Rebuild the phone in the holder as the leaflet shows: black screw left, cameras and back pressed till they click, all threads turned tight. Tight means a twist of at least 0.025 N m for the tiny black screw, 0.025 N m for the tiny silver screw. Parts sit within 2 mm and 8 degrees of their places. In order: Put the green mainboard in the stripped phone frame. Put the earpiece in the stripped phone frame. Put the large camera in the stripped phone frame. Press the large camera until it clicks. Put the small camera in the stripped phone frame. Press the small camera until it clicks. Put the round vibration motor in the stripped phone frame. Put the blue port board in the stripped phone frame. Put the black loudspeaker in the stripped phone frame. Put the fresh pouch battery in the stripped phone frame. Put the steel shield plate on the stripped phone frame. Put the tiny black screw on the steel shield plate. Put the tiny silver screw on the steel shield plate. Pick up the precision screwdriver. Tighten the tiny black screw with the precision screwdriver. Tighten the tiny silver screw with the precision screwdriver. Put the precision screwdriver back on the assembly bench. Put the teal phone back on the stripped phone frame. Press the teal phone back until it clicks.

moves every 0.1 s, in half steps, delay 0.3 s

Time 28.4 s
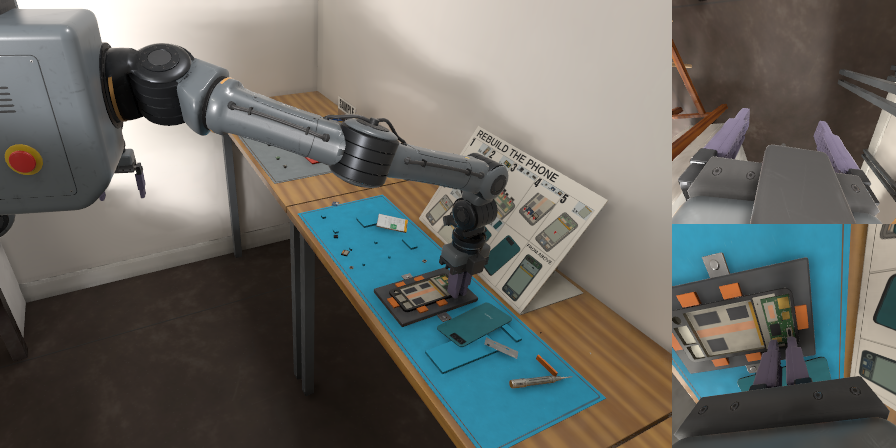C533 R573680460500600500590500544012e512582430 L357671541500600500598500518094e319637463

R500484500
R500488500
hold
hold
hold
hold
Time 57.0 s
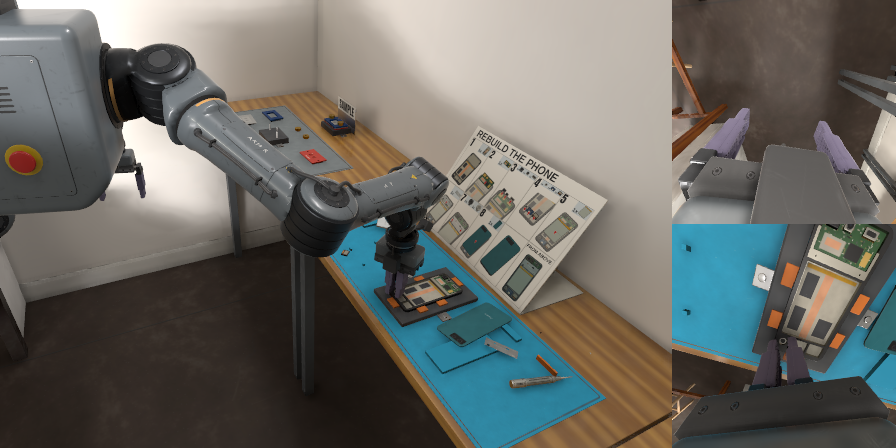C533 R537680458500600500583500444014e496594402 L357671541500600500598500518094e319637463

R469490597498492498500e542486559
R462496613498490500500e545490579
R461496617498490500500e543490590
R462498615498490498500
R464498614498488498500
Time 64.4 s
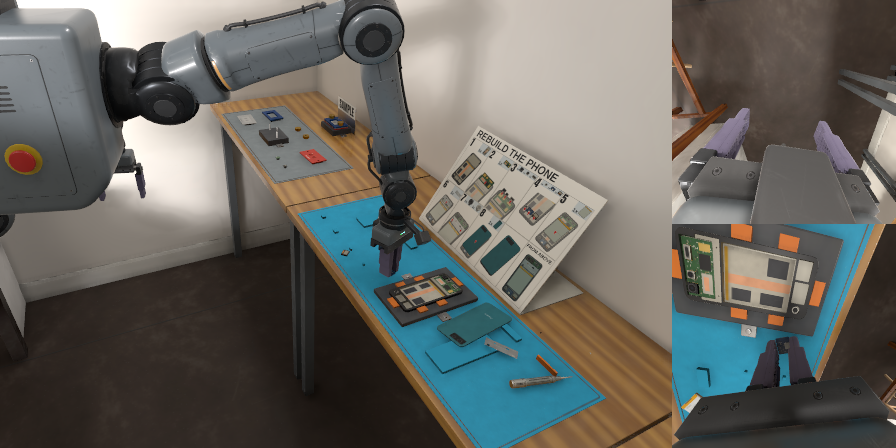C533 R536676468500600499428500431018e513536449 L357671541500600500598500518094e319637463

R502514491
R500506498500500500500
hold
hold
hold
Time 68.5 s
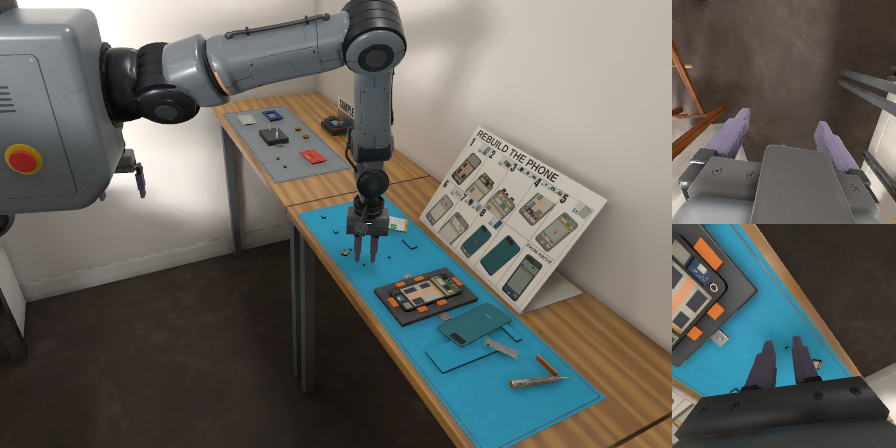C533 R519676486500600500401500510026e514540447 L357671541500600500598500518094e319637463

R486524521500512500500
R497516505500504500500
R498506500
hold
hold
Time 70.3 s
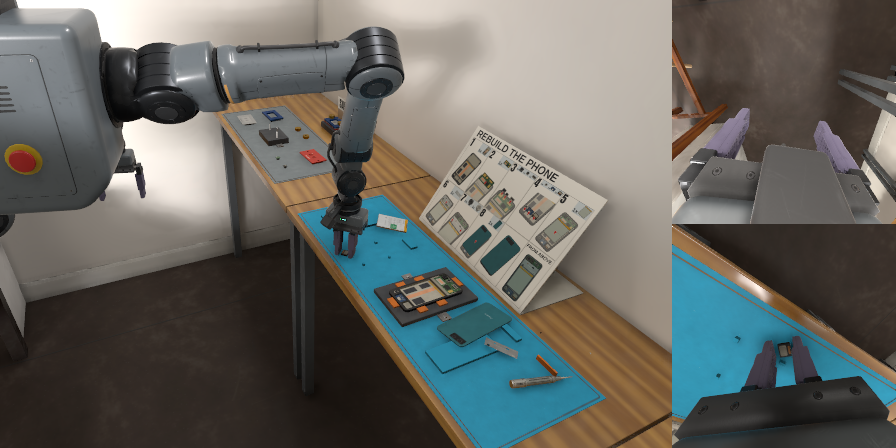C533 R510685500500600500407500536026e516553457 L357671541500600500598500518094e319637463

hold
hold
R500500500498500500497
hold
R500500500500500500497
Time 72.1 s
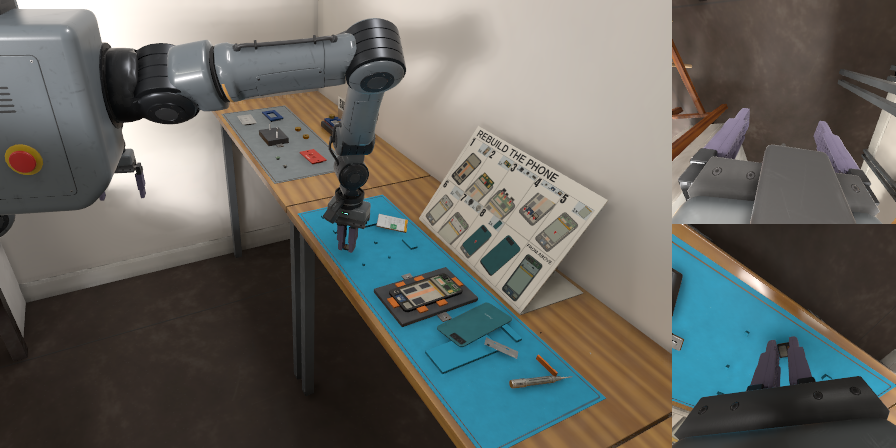C533 R512678497500600500405500531017e515548452 L357671541500600500598500518094e319637463

R564498405500456500500
R564498405500454500500
R564500405500456500500
R557504414500460500500
R548508428500466500500
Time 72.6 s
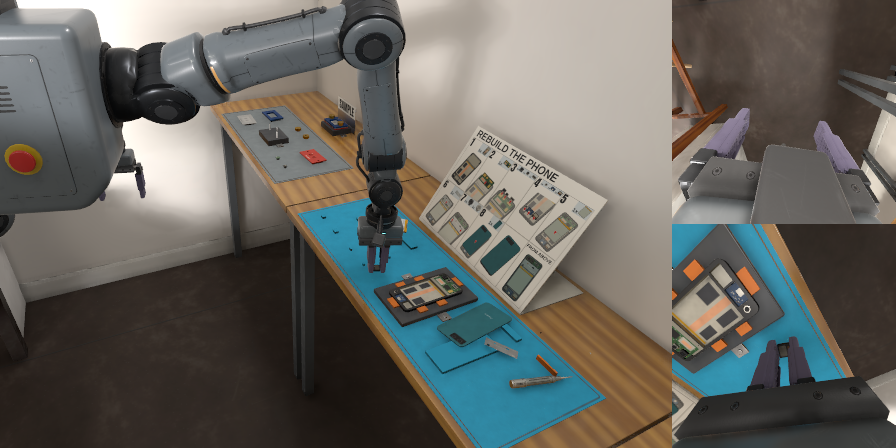C533 R529675471500600500400500490017e513536444 L357671541500600500598500518094e319637463

R532514451500478500500
R516520477500488500500
R505516493
hold
hold
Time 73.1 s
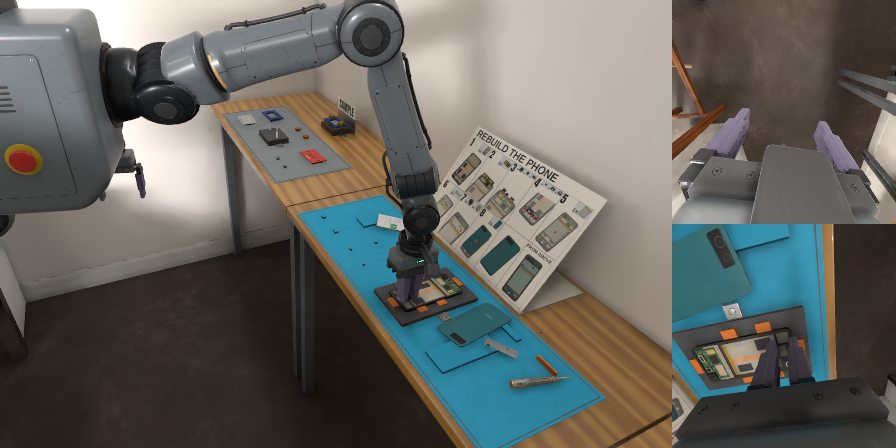C533 R544677449499600500410500457017e513537445 L357671541500600500598500518094e319637463

hold
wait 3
R500502498
R500504498
hold
hold
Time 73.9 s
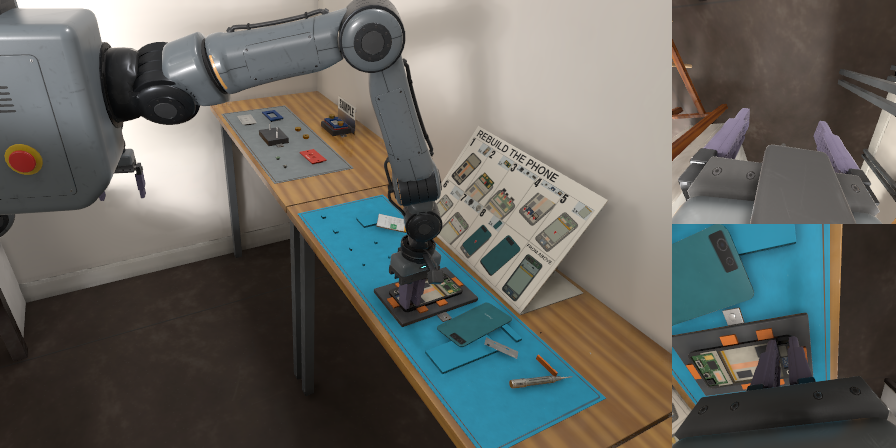C533 R544679449500600500411500455017e514539445 L357671541500600500598500518094e319637463

R500502500
hold
R500504500
R500506500
hold
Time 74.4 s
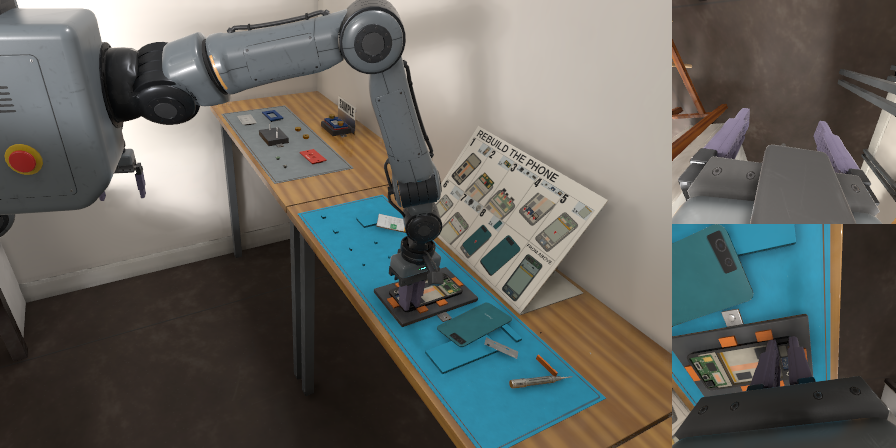C533 R544680448500600500411500455017e514539446 L357671541500600500598500518094e319637463

hold
R500500500500500500505
hold
hold
hold
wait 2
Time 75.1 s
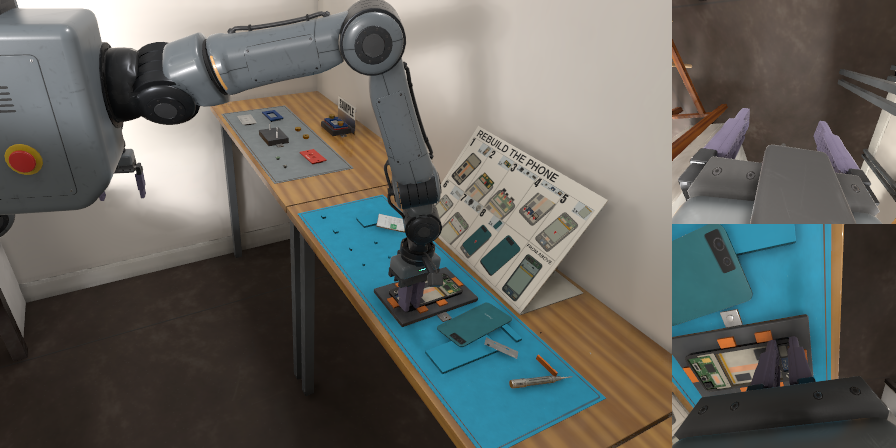C533 R544680448500600500411500455017e514540446 L357671541500600500598500518094e319637463

hold
R500498500
R500496500
hold
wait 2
R501488514500496500540
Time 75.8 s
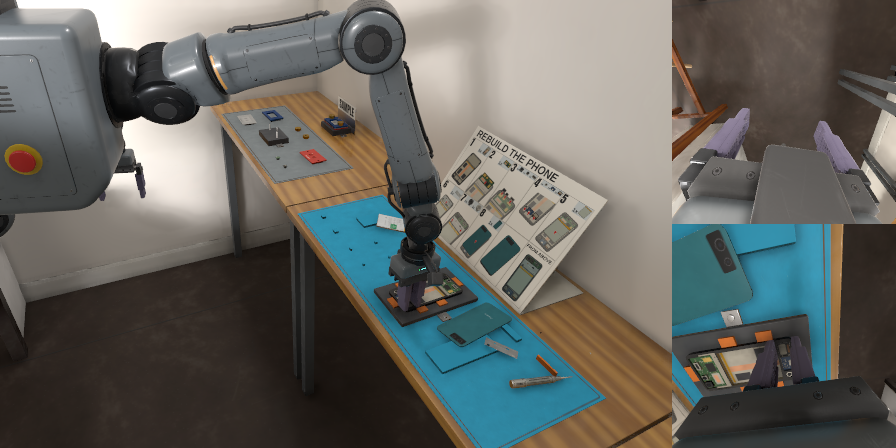C533 R544680448500600500411500455022e514540446 L357671541500600500598500518094e319637463

R500476535500490500540
R501480571500478502540
R501490606501468504540
R499496624503464506534
R499496626503462506500
R501498624503460504500
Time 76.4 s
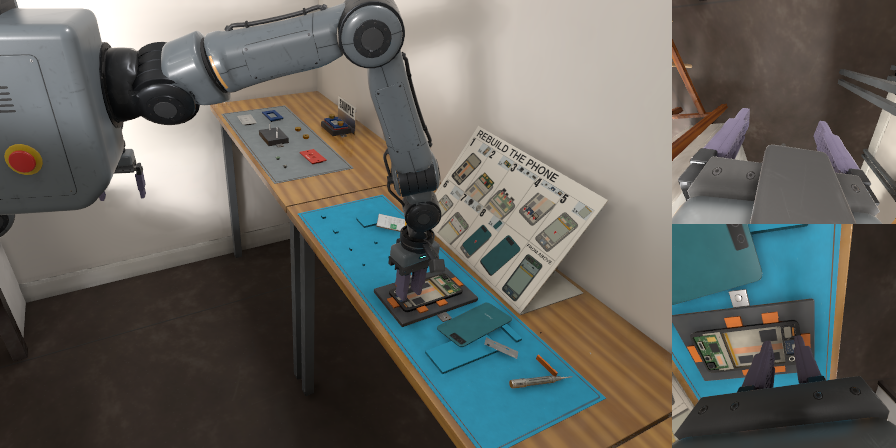C533 R544676457499600500415499447037e513537447 L357671541500600500598500518094e319637463

R499500624503460504500
R499500626503462504500
R501500628503462504500
R501502626503462504500
R502504622505462503500
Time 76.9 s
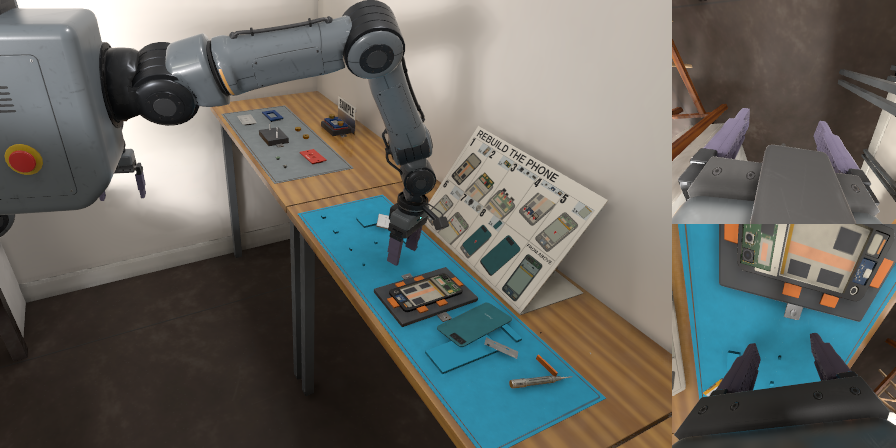C533 R544675491494600501440498420071e514545457 L357671541500600500598500518094e319637463

R501504606504468501500
R500506586504474501500
R498510565502478502500
R498518543500486502500
R500518524500492500500
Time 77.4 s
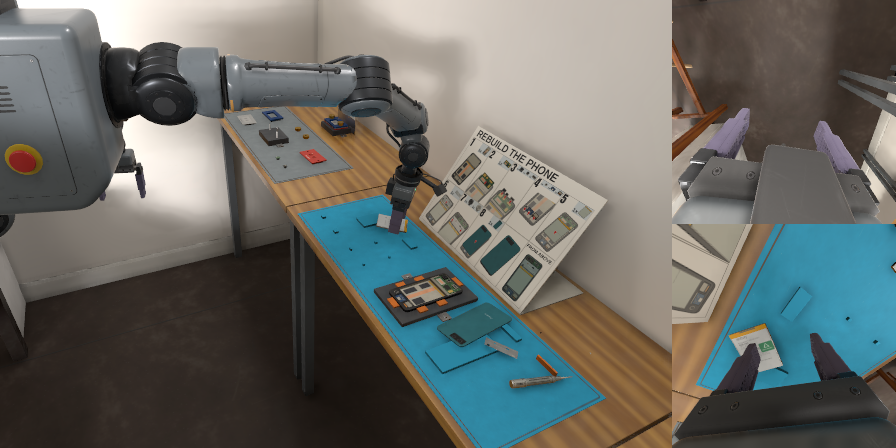C533 R545676525490600502471499404071e513570470 L357671541500600500598500518094e319637463

R502510510
hold
hold
hold
hold
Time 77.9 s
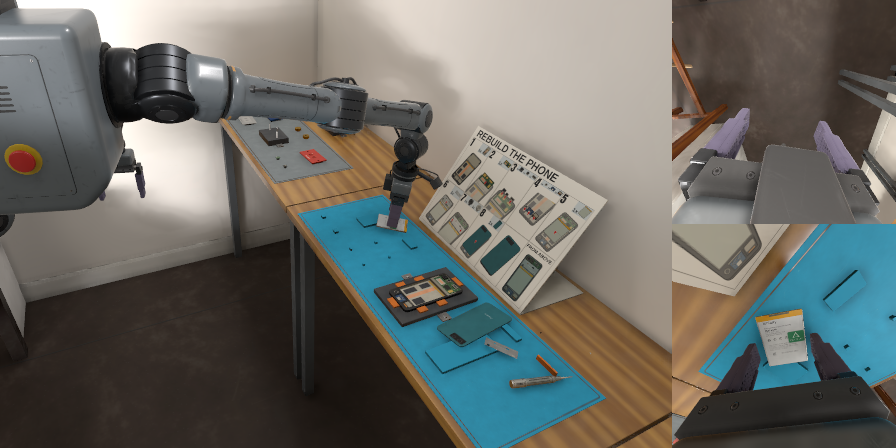C533 R544679536488599502483500401071e504583486 L357671541500600500598500518094e319637463

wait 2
R500508500
R498516500500500502500
R496518501
R498512500e496504503
R500508498
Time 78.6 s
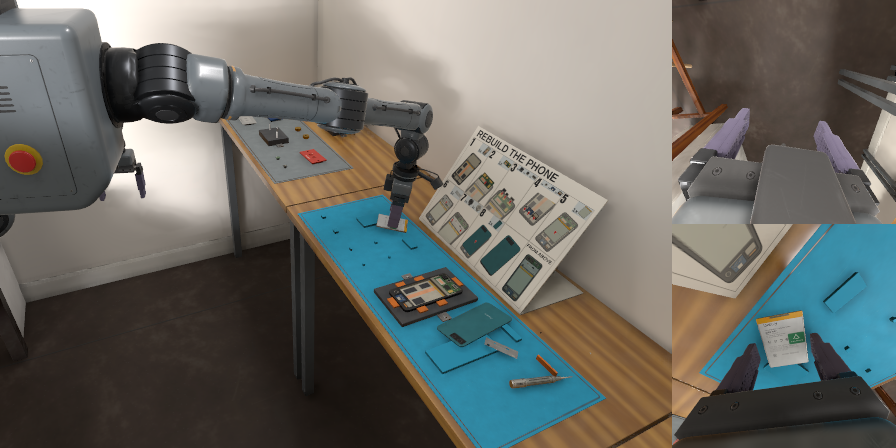C533 R544680535489599502483500401071e504583486 L357671541500600500598500518094e319637463

R502504498
hold
R498502502
R500500502500500500497
hold
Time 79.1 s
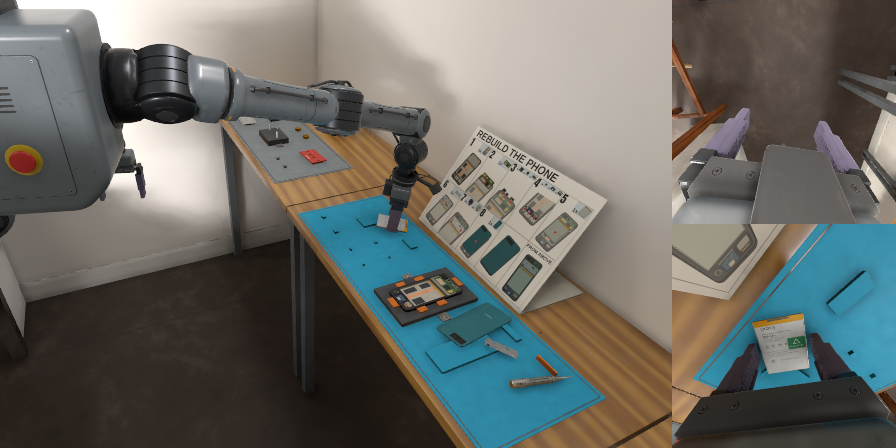C533 R544683535488599502483500401071e502585488 L357671541500600500598500518094e319637463

hold
hold
R500500500500500500497
hold
R500500500500500500497
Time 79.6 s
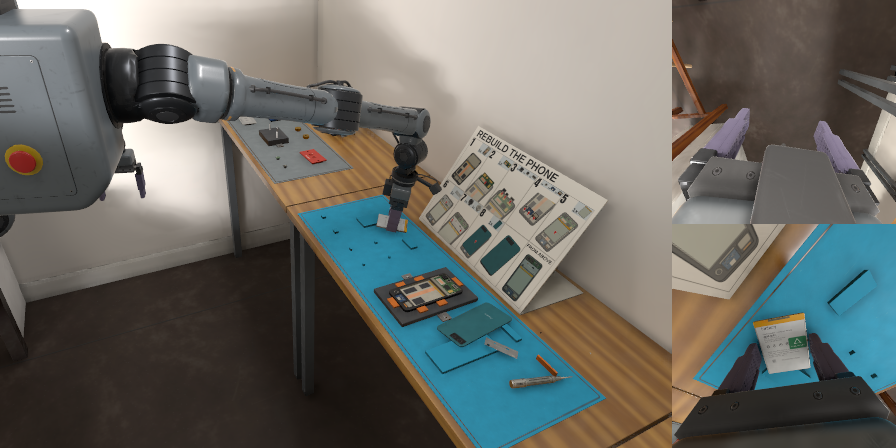C533 R544683536488599502483500401068e502585489 L357671541500600500598500518094e319637463

hold
R500500500500500500497
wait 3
R500482498
R502464491500498500500
R510464468502492498500
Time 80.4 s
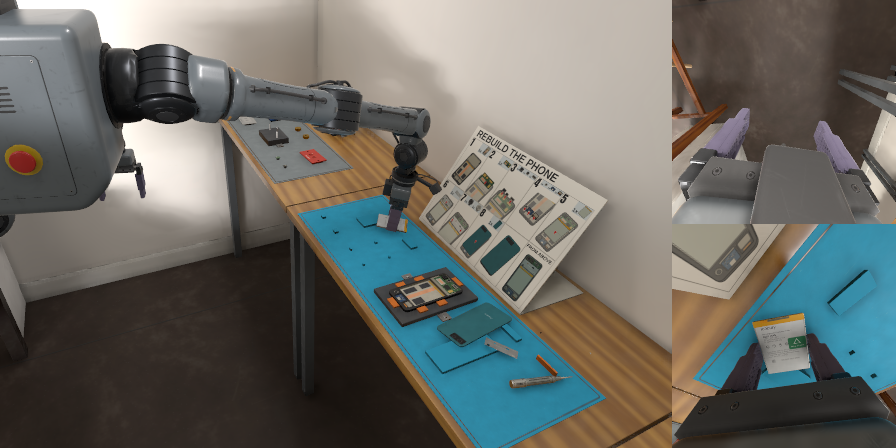C533 R544683536488599502483500401063e502585489 L357671541500600500598500518094e319637463

R510476443501486496500
R507482429502484498500
R509486415502480498500
R511490396501474496500e517386448
R513494384501472496500e506402456
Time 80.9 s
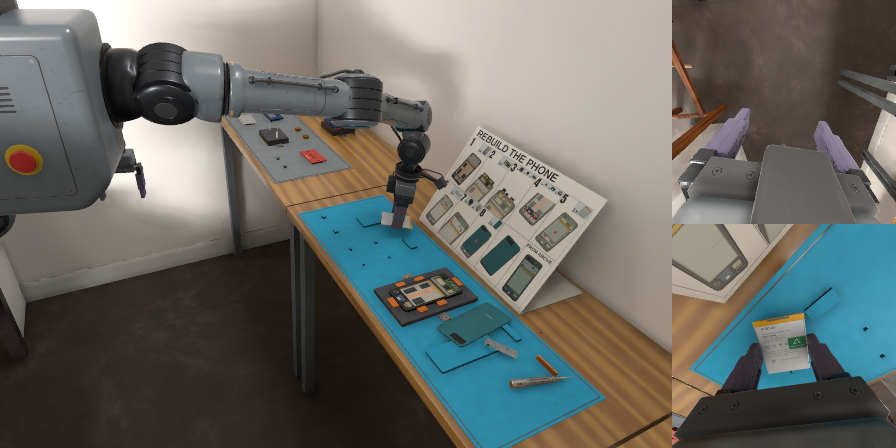C533 R545676527490600502490501400063e511576475 L357671541500600500598500518094e319637463

R512498380501472496500
R514498381501472496500
R515498385501472496500
R515500385501472494500
R515502385499474494500
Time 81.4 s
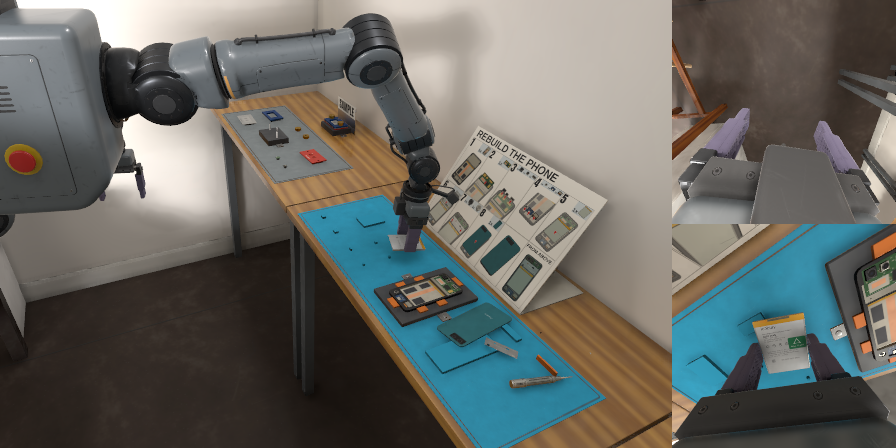C533 R548675497494600501515502401063e515549461 L357671541500600500598500518094e319637463

R515506395499476496500
R512510410499478496500
R507516442499486496500
R503520471500494498500
R500516490
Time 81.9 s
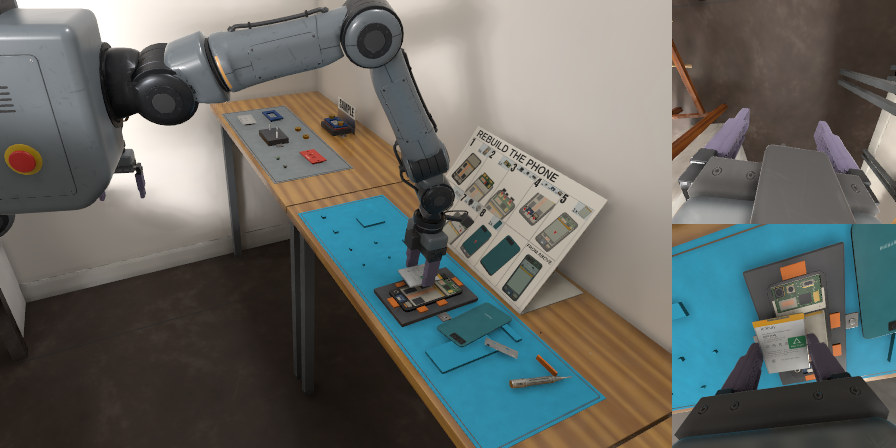C533 R553675466499600500540501408063e513540456 L357671541500600500598500518094e319637463

R502506498500498500500
hold
hold
hold
hold
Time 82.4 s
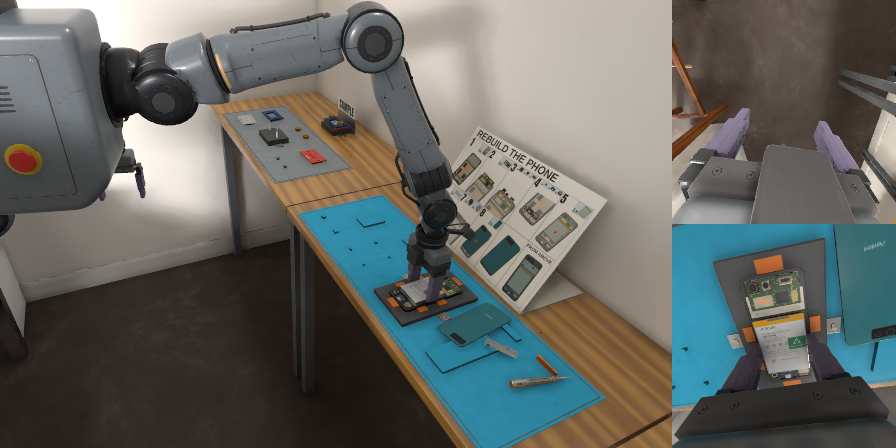C533 R553679460500600500545500411063e514542456 L357671541500600500598500518094e319637463

hold
R500502500500502500500
R500504500
R498504500
hold
R500502500
hold
R500504500
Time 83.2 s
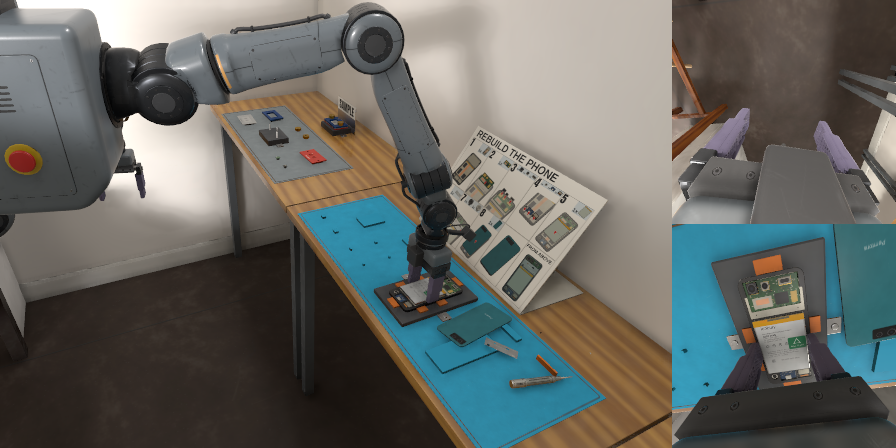C533 R553679460500600500544500410063e514543456 L357671541500600500598500518094e319637463

R500506500
R500504500
hold
hold
R500502500
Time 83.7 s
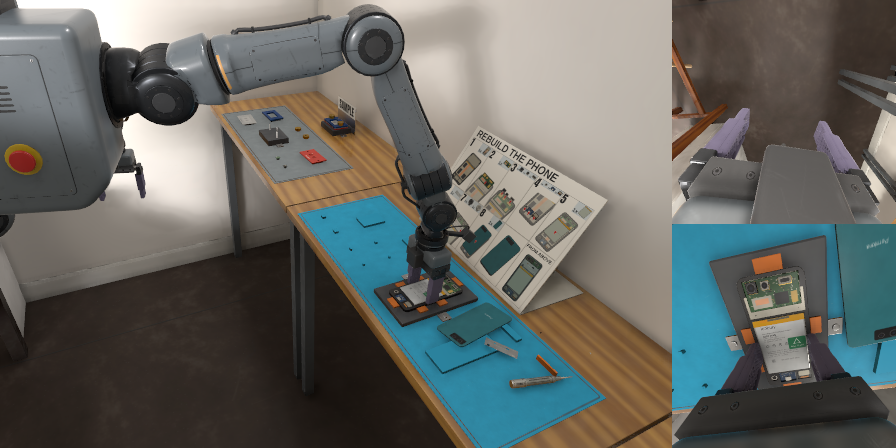C533 R553680460500600500544500410063e514544456 L357671541500600500598500518094e319637463

R500504500500500500504
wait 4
R498500500
hold
R500498500
hold
hold
hold
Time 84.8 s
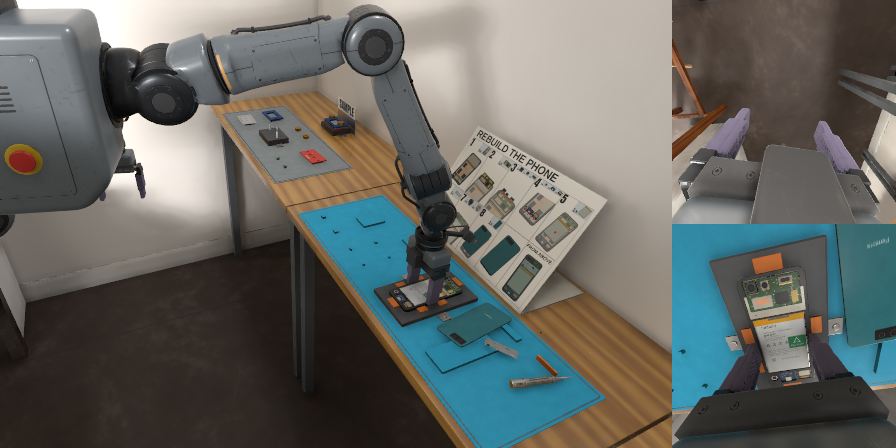C533 R553680460500600500544500410067e514544456 L357671541500600500598500518094e319637463

R500488500
R500476500
R500472500
R500474500
R500484500
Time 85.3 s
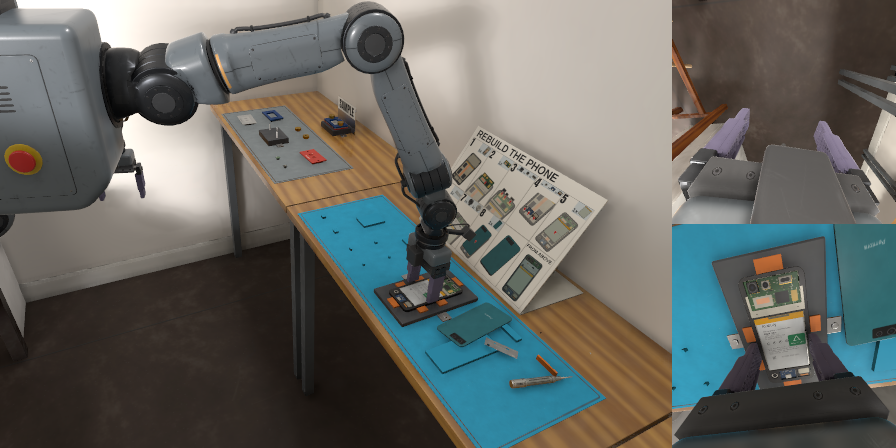C533 R553678460500600500544500410067e514542456 L357671541500600500598500518094e319637463

hold
hold
hold
B495498500
B487495500
B477491500
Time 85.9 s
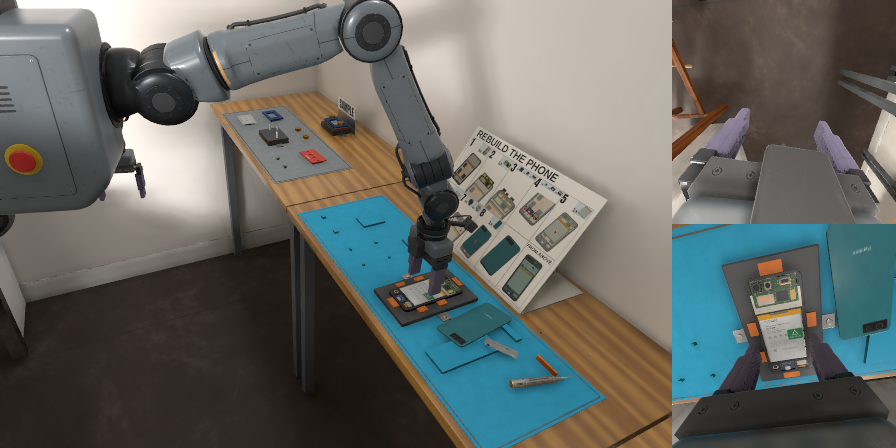C533 R553674460500600500544500410067e513538455 L357671541500600500598500518094e319637463

B468488500
B460485500
B453482500
B448479501
B444478501
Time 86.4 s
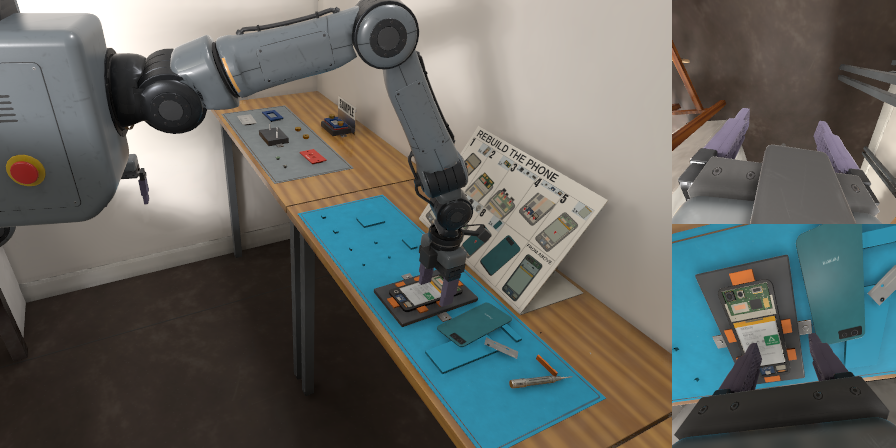C533 R560674450500600500544500410067e518538447 L363671530500600500598500518094e324637454

B440477500
B438476500
R500500498 B438476501
B440476501
B442477500
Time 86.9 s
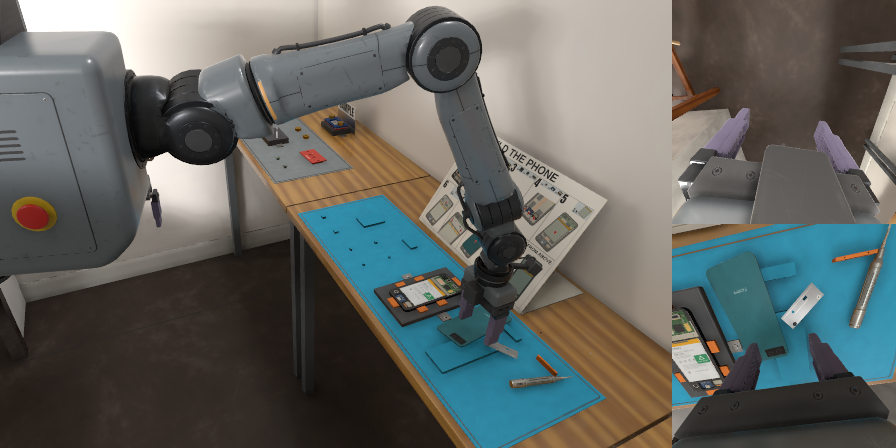C533 R577674422500600500544500410067e535538420 L381671502500600500598500518094e341637427

B446479500
B451481501
B458484501
B465487500
B474490500
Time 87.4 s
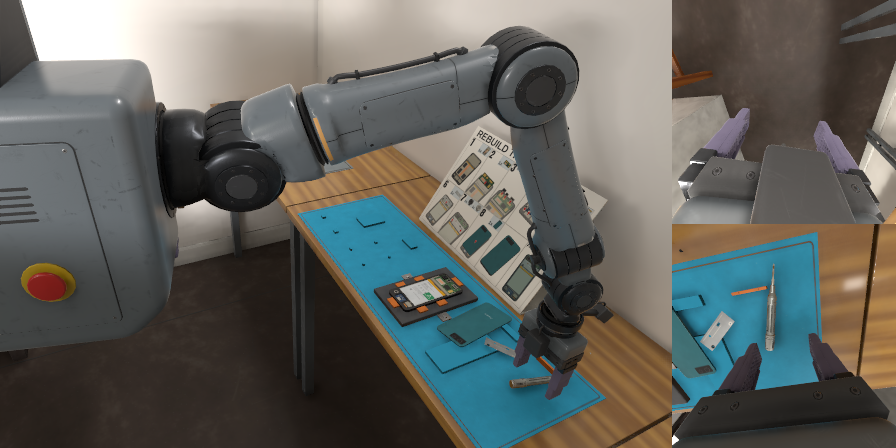C533 R596674392500600500544500410067e554538390 L399671472500600500598500519094e360637397

B483493500
B492497500
hold
hold
hold
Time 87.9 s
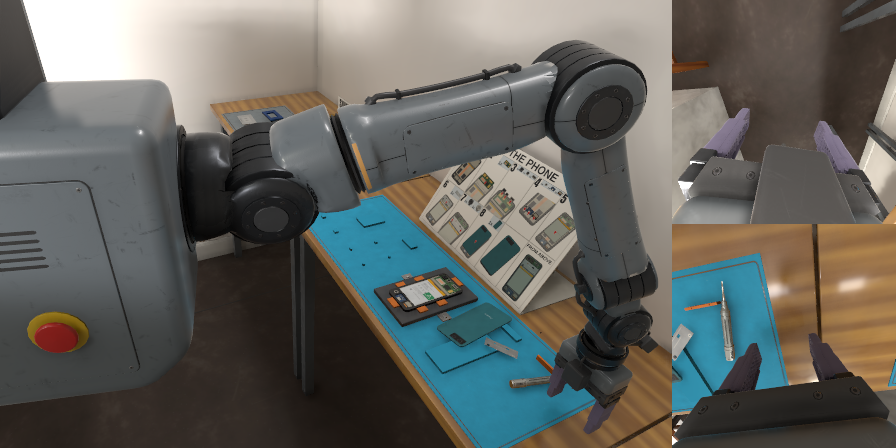C533 R604674379500600500544500410067e563538374 L408671458500600500598500519094e370637381

hold
hold
hold
R500480500500500500505
R498454502
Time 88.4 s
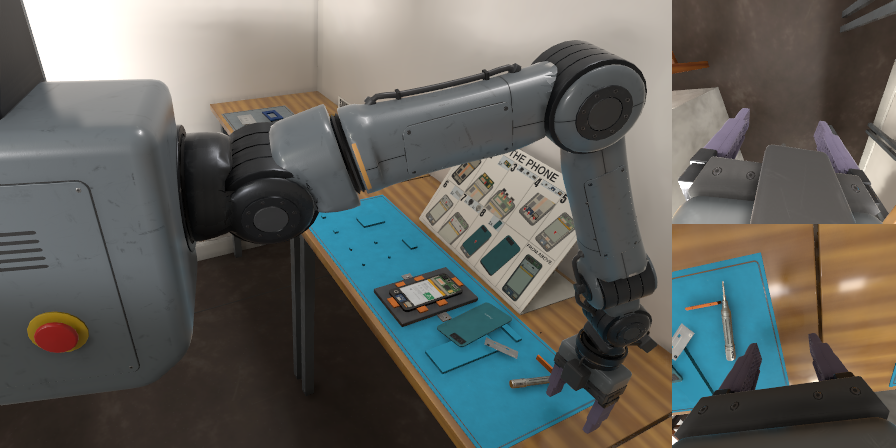C533 R604674379500600500544500410067e564538374 L408671459500600500598500519094e370637381

R495426515498492502500
R487412531499484504500
R475426562498470509500
R462452591497456515500
R455472606497448517500
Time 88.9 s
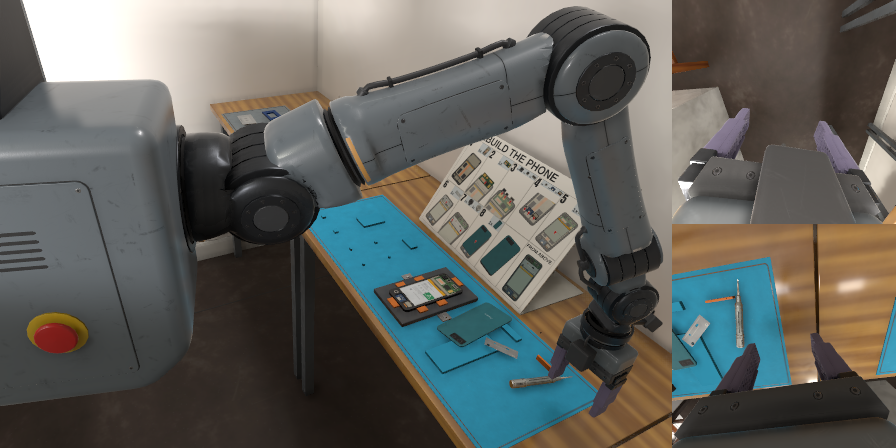C533 R603662381499600499548500412072e561530373 L408671459500600500598500519094e370637381

R455482606497448517500
R459490597499452516500
R463496584501458516500
R474504558502472512500
R485510531501486506500
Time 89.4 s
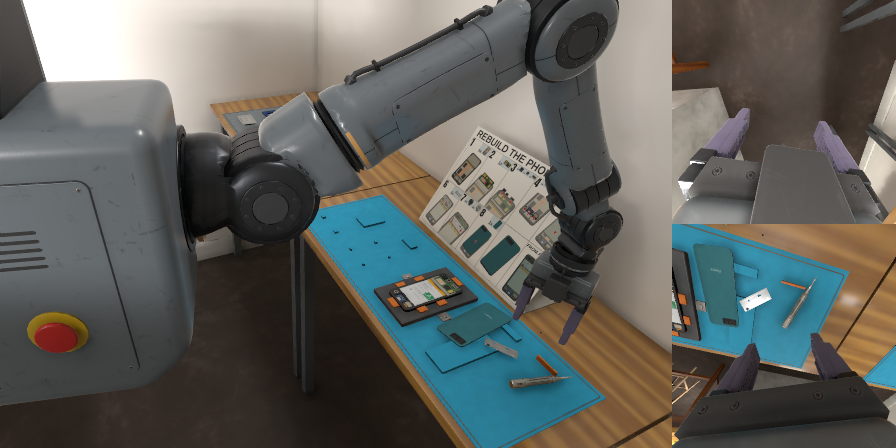C533 R592651407487599494580507441072e555522383 L408671459500600500598500519094e370637381

R494506513500494502500
hold
hold
hold
R500502500
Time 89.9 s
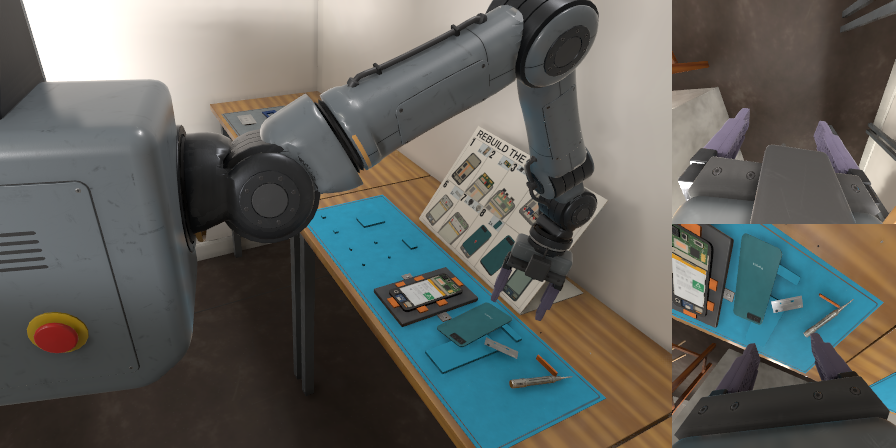C533 R587652418481598492589513457072e555525391 L407671459500600500598500519094e370637381

R500508500e500508500 L500508500e500508500
R500522500e500522500 L500522500e500522500
R500538498e500536500 L500538500e500536500
R500548498e502546502 L500548500e502542498
R500550500e502548502 L500550500e502542498
R500546502e502544502 L500546500e500540498
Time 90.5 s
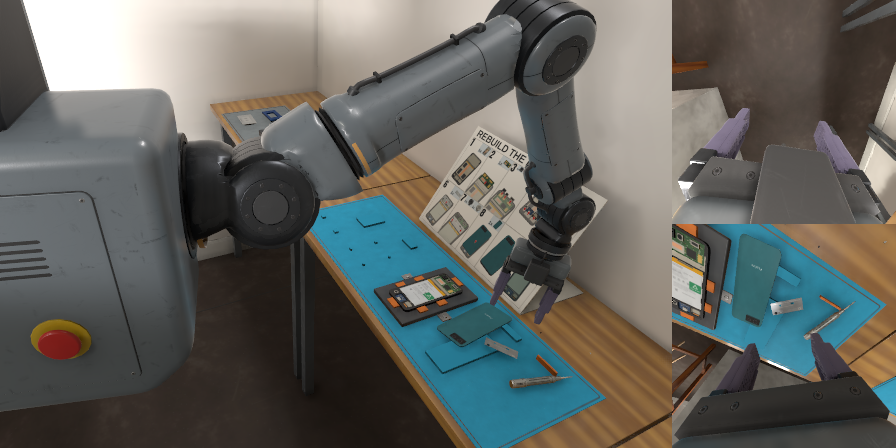C533 R587655418481598492589513457072e555528391 L408674459500600500598500519094e370639381

R500540500e500540500 L500540500e500540500
R500538500e500538500 L500538500e500542500
R500538500e500540500 L500538500e500542500
R500538500e500540500 L500538500e498540500
R500538500e500540500 L500538500e498540500
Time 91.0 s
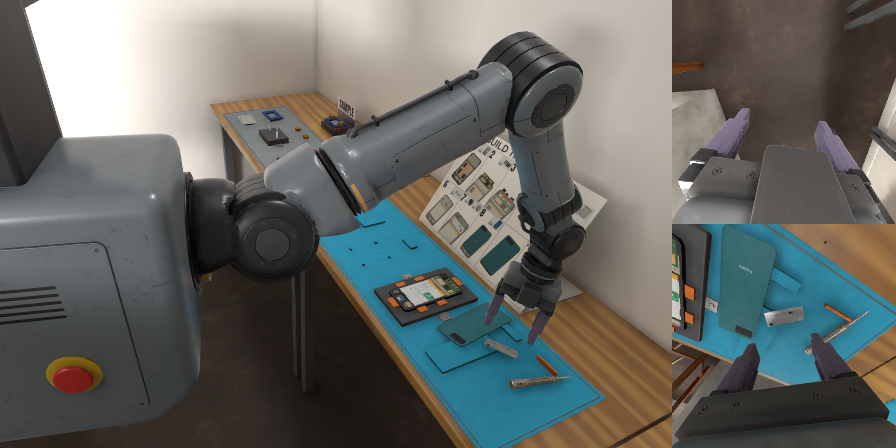C533 R587668418481598492589513457072e556540391 L408687459500600500598500519094e370650380

R500532500e498534498 L500532500e498540502
R500518500e496522499 L500518500e498530502
Le498510502
hold
L500502500
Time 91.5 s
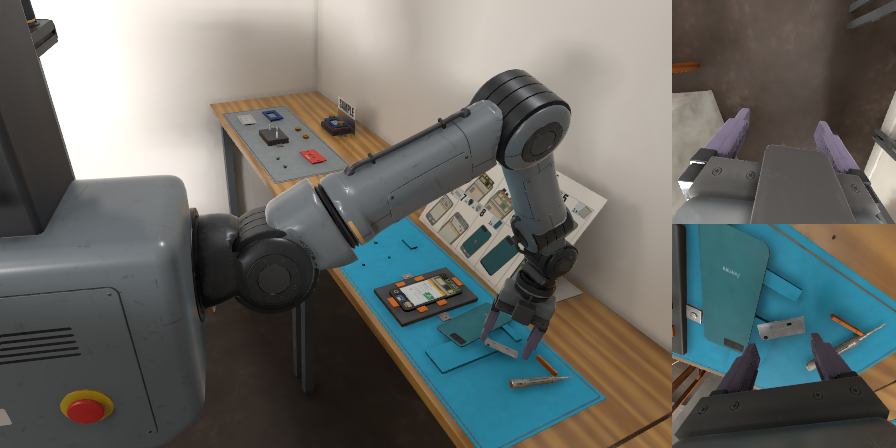C533 R587678418481598492589513457072e555551391 L408697459500600500598500519094e370662380

hold
hold
hold
hold
hold
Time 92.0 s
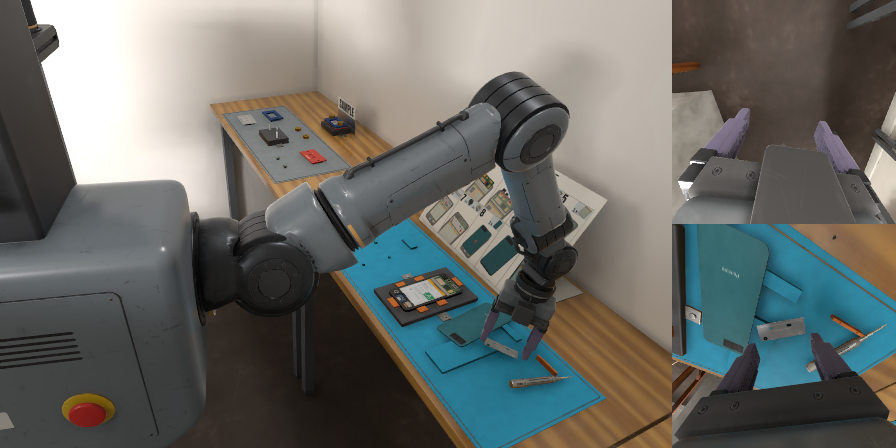C533 R587678418481598492589513457072e555552391 L408697459500600500598500519094e370663381

R498510498
R495520497498498502500
R496522499
R496516499
R498510500
R500506500498500500500
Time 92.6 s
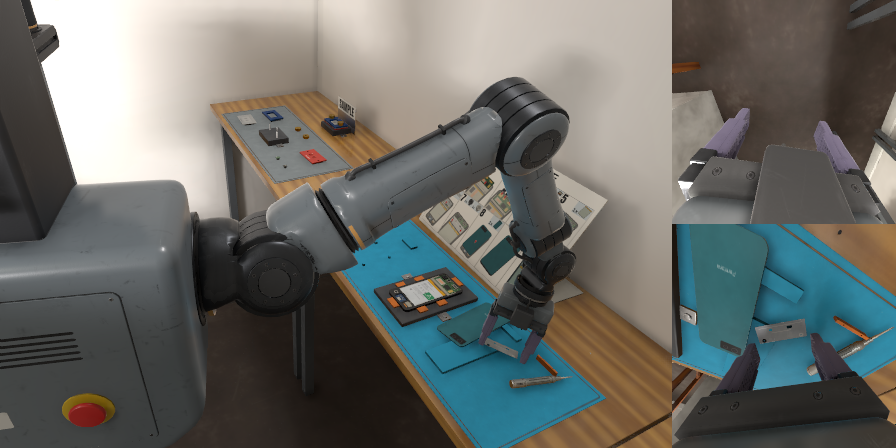C533 R587681418480598491589514457072e556553391 L408697459500600500598500519094e370663381

hold
hold
hold
R500502500500500502497
hold
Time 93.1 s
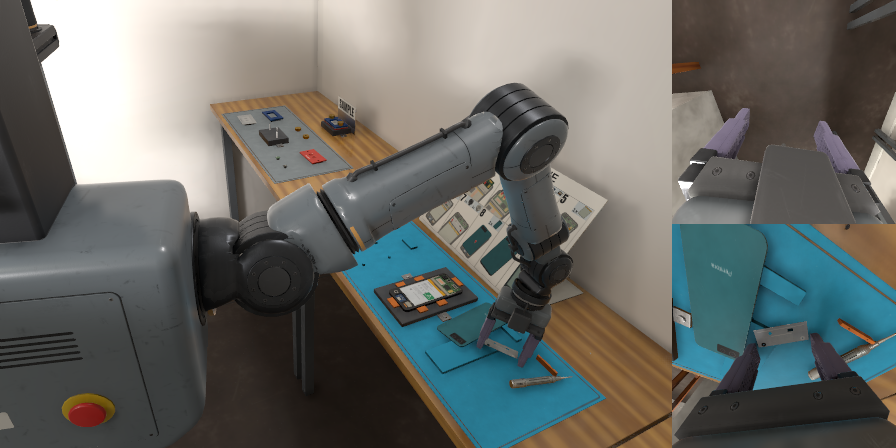C533 R586683418480598490589514457072e556555392 L408697459500600500598500519094e370663381

hold
R498502500502500500497
hold
R498500500500500500497
hold
hold
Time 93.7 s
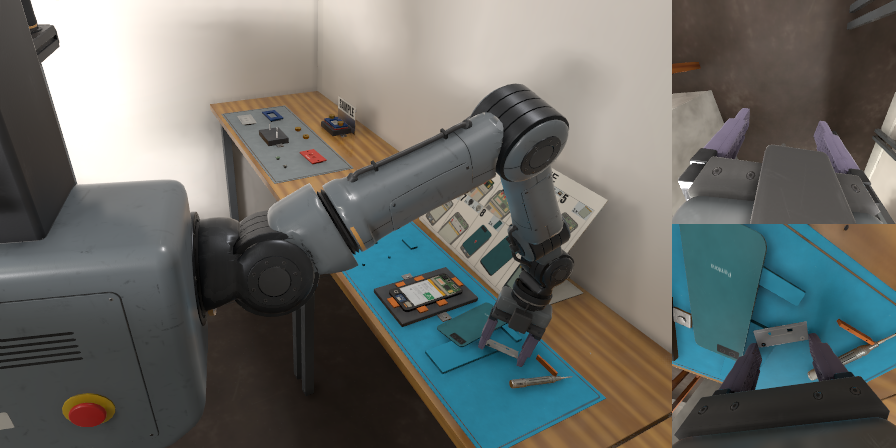C533 R586683418480598491589514457067e557555392 L408697459500600500598500519094e370663381

hold
hold
R500480502
R494460511500504498500
R476460547499520492500
R457472583500534488500
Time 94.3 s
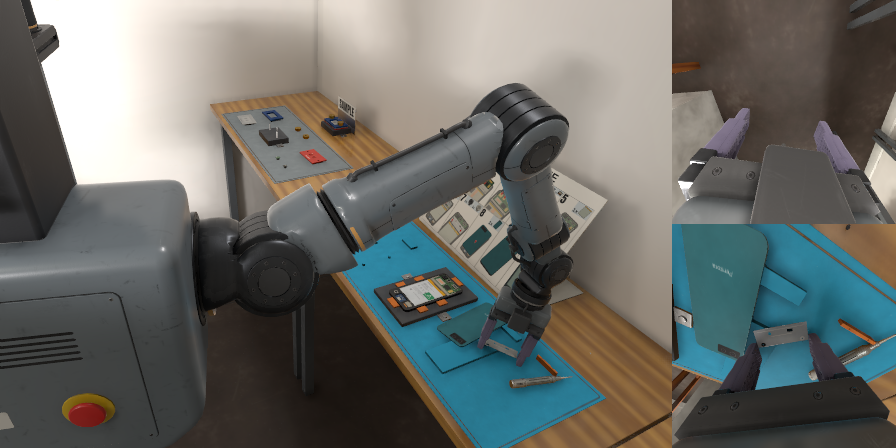C533 R586683418480598491589514457067e557555392 L408697459500600500598500519094e370663381

R446484602499540486500
R445494606499544486500
R445500608501544486500
R445500606503544485500e492522542 L500500500
R447504597504542487500
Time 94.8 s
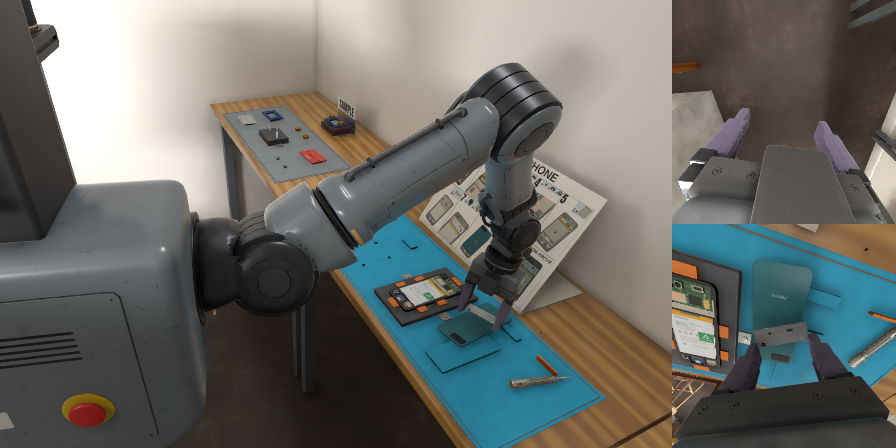C533 R576674437488599494576506435067e553550393 L407697459500600500598500519094e370663381

R457510583504534489500
R473518554503522493500
R486524525501510496500
R496516509502504498500
R498506502
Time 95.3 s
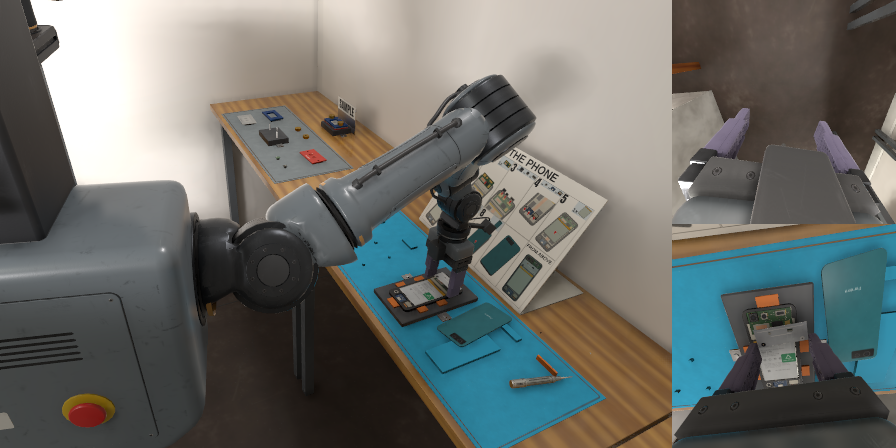C533 R563676462499600499547500412067e551556404 L407697459500600500598500519094e370663381

hold
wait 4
R502502500
R502504502
hold
R500502500
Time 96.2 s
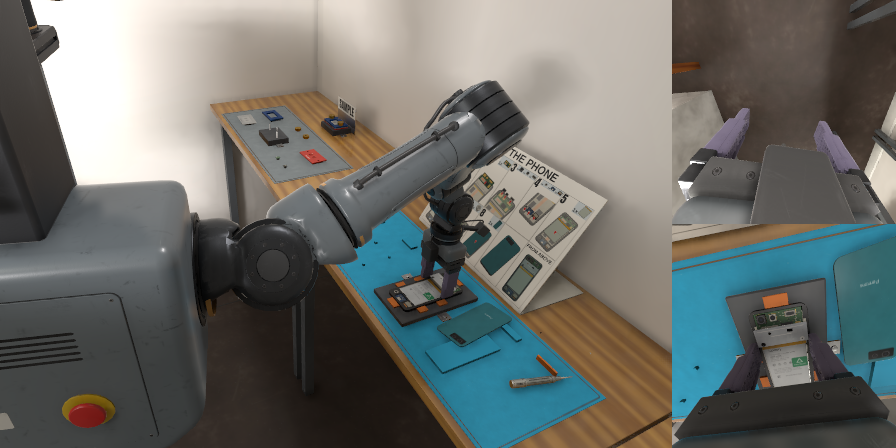C533 R562679464500600500544500410067e551559407 L407697459500600500598500519094e370663381

hold
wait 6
L500502500
R500504500 L500504500
R500506500 L500506500
hold
